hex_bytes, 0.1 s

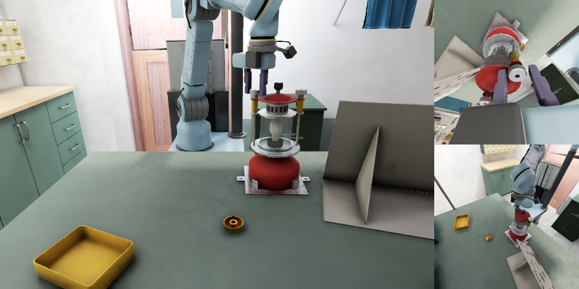R 104 146 690, 0 100 -1, -70 1 71, 34. Base. Camera 405, -1 39 92, 100 3 0

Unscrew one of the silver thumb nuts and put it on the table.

82B7FF7FB8027F1A9D85A800800800
